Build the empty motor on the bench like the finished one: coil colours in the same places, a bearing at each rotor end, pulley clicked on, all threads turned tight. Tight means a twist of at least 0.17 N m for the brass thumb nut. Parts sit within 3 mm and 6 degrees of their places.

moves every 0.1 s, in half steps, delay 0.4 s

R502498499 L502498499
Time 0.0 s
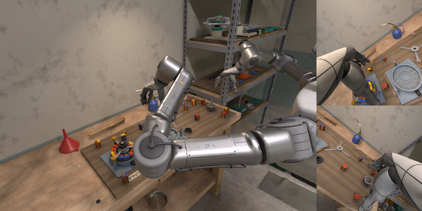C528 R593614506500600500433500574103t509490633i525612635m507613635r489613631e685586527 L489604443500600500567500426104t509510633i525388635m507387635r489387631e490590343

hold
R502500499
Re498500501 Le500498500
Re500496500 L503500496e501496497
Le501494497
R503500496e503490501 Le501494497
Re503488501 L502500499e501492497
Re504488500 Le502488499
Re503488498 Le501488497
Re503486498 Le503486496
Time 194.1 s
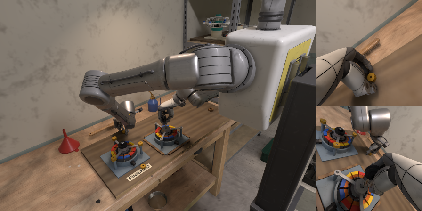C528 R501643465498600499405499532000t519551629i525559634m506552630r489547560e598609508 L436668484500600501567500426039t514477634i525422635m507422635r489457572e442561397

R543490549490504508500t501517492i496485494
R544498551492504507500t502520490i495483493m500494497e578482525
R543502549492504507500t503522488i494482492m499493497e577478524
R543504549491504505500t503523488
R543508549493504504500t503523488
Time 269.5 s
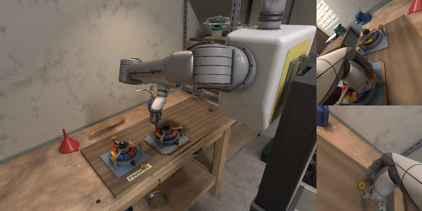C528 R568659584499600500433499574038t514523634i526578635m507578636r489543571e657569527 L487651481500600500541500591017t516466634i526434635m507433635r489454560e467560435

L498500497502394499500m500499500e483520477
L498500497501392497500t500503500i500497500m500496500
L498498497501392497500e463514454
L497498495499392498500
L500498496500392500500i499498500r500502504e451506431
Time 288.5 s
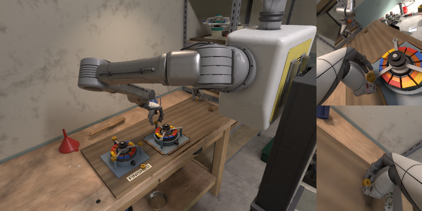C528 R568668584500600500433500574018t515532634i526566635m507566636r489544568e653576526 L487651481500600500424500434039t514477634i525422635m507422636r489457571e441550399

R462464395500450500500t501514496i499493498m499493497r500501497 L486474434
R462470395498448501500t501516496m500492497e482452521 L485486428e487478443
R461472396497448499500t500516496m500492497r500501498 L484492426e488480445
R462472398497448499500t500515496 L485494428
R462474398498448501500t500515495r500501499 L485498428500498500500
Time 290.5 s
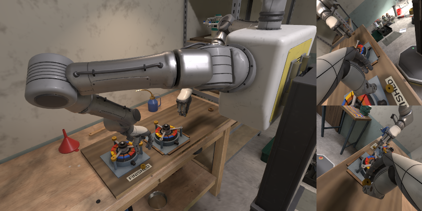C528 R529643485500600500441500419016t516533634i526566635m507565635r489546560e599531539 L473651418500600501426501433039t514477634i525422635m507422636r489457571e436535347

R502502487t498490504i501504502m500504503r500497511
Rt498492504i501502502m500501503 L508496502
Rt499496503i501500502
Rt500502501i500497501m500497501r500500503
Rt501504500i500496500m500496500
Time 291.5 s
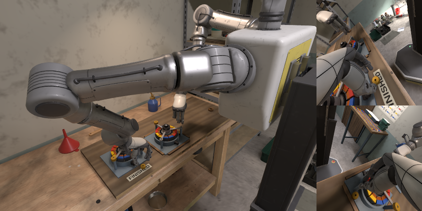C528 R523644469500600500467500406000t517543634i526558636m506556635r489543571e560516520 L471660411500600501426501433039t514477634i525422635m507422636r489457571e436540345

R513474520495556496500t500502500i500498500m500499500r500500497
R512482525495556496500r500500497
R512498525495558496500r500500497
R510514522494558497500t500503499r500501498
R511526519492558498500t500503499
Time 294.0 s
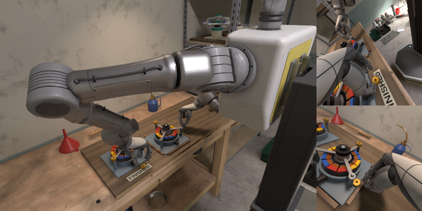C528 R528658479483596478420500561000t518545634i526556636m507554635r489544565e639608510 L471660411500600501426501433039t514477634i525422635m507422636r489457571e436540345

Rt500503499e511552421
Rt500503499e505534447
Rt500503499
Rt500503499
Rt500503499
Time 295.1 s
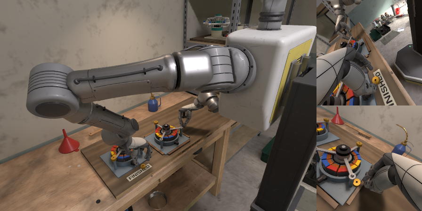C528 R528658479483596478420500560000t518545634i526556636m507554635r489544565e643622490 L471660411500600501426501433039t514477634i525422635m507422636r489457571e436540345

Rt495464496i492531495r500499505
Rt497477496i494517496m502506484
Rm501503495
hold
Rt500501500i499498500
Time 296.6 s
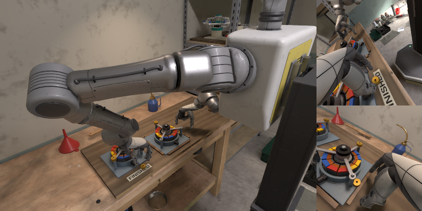C528 R528658479483596478420500560048t511506634i516595636m507547581r489543571e643621490 L471660411500600501426501433039t514477634i525422635m507422636r489457571e436540345

Rt501507500i500495500
Rt501506500i500494500
Rt500501500
Rt500499500i500498500
Rt500505499i500493499m500500499r500500499
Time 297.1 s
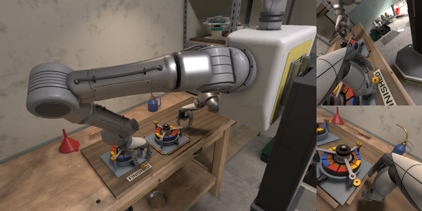C528 R528658479483596478420500560024t514522634i517580636m507547581r489543571e643621490 L471660411500600501426501433039t514477634i525422635m507422636r489457571e436540345

Rt500501500i499499500r500501500
R498500501t500503499i500496499
R496504500500498500500t500499500i500502500m500501501r500500501
R495508498
R494510494
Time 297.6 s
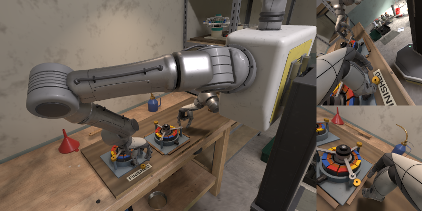C528 R528658479483596478420500560016t515527634i517573635m507547580r489543571e643621490 L471660411500600501426501433039t514477634i525422635m507422636r489457571e436540345

R495512491
R497514490
R497514490
R497514490
R494512490
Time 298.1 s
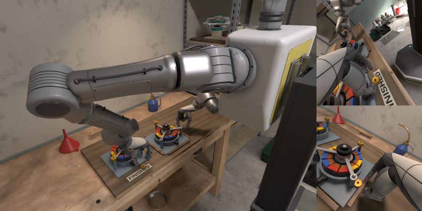C528 R526660479484596478420500560018t515527634i517575635m507547581r489543572e642622490 L471660411500600501426501433039t514477634i525422635m507422636r489457571e436540345

R494512490
R496512489
R497510490
R498508492
R499506494
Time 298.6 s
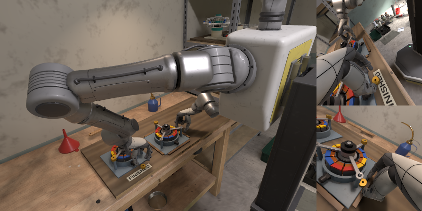C528 R524664476484596478420500560018t515527634i517575635m507547581r489543572e640624487 L471660411500600501426501433039t514477634i525422635m507422636r489457571e436540345

R500502496
hold
hold
Rt500499501
Rt500500501i500499500
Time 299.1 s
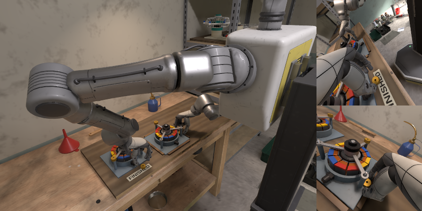C528 R523666474484596478420500560018t515527634i517575635m507547581r489543572e639626485 L471660411500600501426501433039t514477634i525422635m507422636r489457571e436540345

Rt501504500i500496500
Rt501505500
Rt501505500i500495500
Rt501505500i500495500
Rt501505500i500495500
Rt501506500i500495500
Rt500502500i500499500
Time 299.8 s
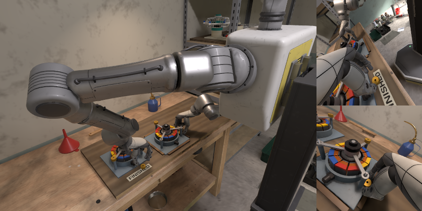C528 R523666474484596478420500560014t515529634i517571635m507547581r489543572e638626485 L471660411500600501426501433039t514477634i525422635m507422636r489457571e436540345

Rt501507498i501493498m500500499r500500499
Rt501513496i502487496m500500496r500500497
Rt502518494i503484494
R503498501t501517495m500500497r500500497
R504494503t501517495i502484494m500500497r500500497
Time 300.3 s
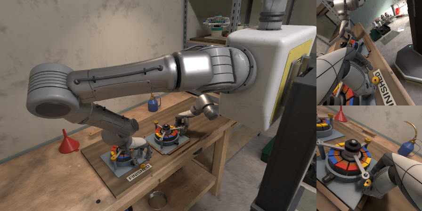C528 R522666474484596478420500560011t515531635i517568636m507547581r489543572e638626485 L471660411500600501426501433039t514477634i525422635m507422636r489457571e436540345

R508488507t501512497i501488497m500500497r500500497
R513486511t500508498i500492498m500500497r500500497
R515482515t500508498i501492498m500500497r500500497
R514476517t500508499m500500497r500501497
R513472516t500508498m500500497
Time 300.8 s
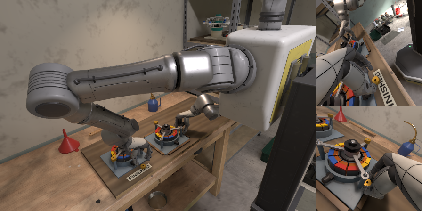C528 R523666474484596478420500560009t515532634i517567635m507548575r489544567e639626485 L471660411500600501426501433039t514477634i525422635m507422636r489457571e436540345

R511470512
R508480507t500509498m500500498r500501499
hold
R502498499
hold
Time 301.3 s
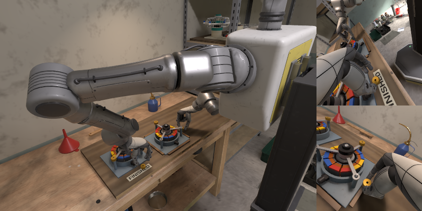C528 R526660478484596478420500560010t515531635i516567636m507548571r489544563e641623488 L471660411500600501426501433039t514477634i525422635m507422636r489457571e436540345

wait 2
R504498500t500508498
R507498501t500508498
Rt500509498
Rt500509498
Rt500509498
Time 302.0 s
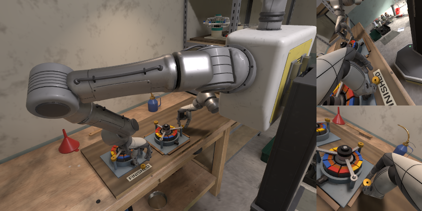C528 R526658479484596478420500560010t515531635i516567636m507548569r489545562e642622489 L471660411500600501426501433039t514477634i525422635m507422636r489457571e436540345

Rt500508498
R502492499t500508498
R502478499t500509498
R503462501t500509498e492490518
R503450501t500509498e489488525
R502450499500492500500t500508498e489482534
R502462499500476500500t500508498
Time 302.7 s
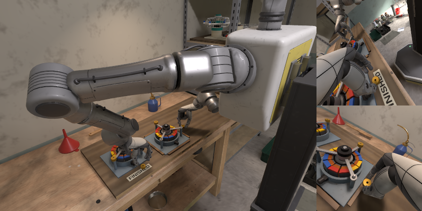C528 R527657479484596478420500560010t515531635i516567636m507548569r489545562e642622489 L471660411500600501426501433039t514477634i525422635m507422636r489457571e436540345

R501474497498462501500t500510497i502490497r500501499
R500482496498454501500t500512497i502488497m500500499
R497486495498450501500t500513496i502487496
R495488491498448501500t500515496i502485495m500501499
R496490489498448501500t500516495i502484494r499500499
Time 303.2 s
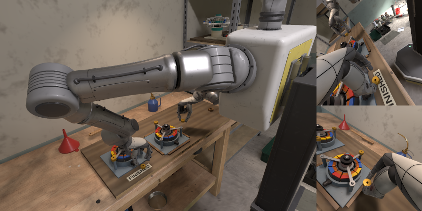C528 R526647478486596476414500550010t515531635i517567636m507548569r489545562e640618497 L471660411500600501426501433039t514477634i525422635m507422636r489457571e436540345

R495492487496448500500t501517495i503483494
R495494487496448500500t501517495
R493494488498450501500t501517495i503484495
R493496488497450499500t501517495
R494498485497448499500t501517495
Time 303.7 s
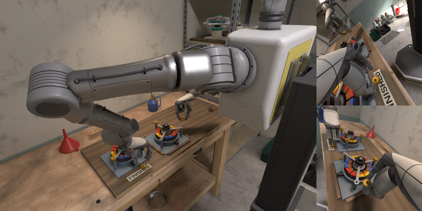C528 R526644476498596472400500506010t515531634i517566635m507549568r489546561e637603514 L471660411500600501426501433039t514477634i525422635m507422636r489457571e436540345

R494498485497448499500t501517495
R493498483497448499500t501517495
R493500483497450499500t501517495
R494502485497450499500t501517495
R495502487499456498500t501517495
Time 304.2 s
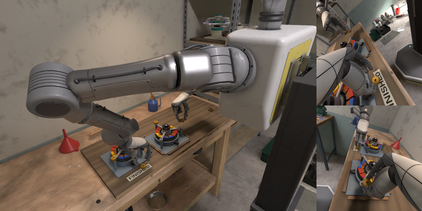C528 R524643472512595473408500460010t515532634i518567636m507549568r488546560e624587528 L471660411500600501426501433039t514477634i525422635m507422636r489457571e436540345

R497502490499466498500t501517495
R500502496499478498500t501517495
Rt500514496i501486495
Rt500509498i500490497m500500499
Rt500508499i501492498m500499500
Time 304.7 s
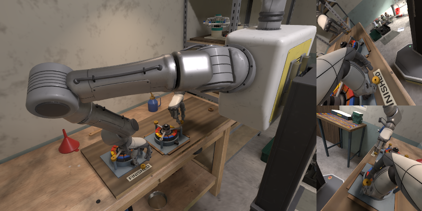C528 R522644469523595479433500425010t515532634i518567636m507549568r488546560e606578532 L471660411500600501426501433039t514477634i525422635m507422636r489457571e436540345

Rt500508498r500500501
R503508498t500509498m500500501
R503520498t500509498m500500501
R503526498t500508498
R502520499t500508498
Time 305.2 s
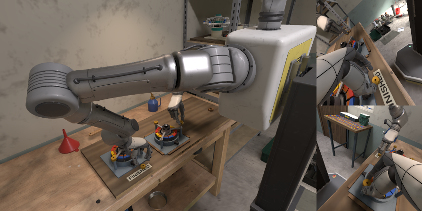C528 R522644469525595480439500421010t515531635i517567636m507548568r488546560e602578531 L471660411500600501426501433039t514477634i525422635m507422636r489457571e436540345

R502514499t500509498
R503512501501500502500t500509498m500500501
R504510500
Rt501511497i501491497
Rt501513497i501489497m500500499
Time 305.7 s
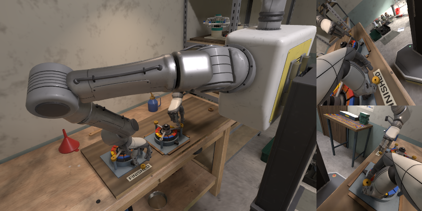C528 R522649469525595480439500421010t515531635i517567636m507548569r488546561e602581530 L471660411500600501426501433039t514477634i525422635m507422636r489457571e436540345

Rt501514496i501488496
Rt501516496i501486496r500500499
R504502500500504500500t501518495i502484495m500501499
R503502501500512500500t502518495
R503504501500520500500t502518495
R505502502500528500500t501518495
